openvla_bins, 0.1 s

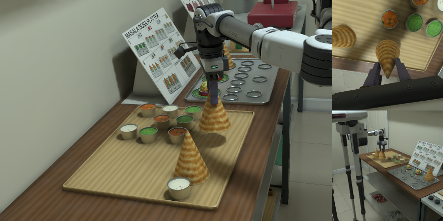R 130 -38 1234, 9 91 41, -6 -40 91, 38. Base. Camera 631, -10 -91 -41

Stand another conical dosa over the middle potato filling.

129 125 134 128 128 128 82 128 128 128
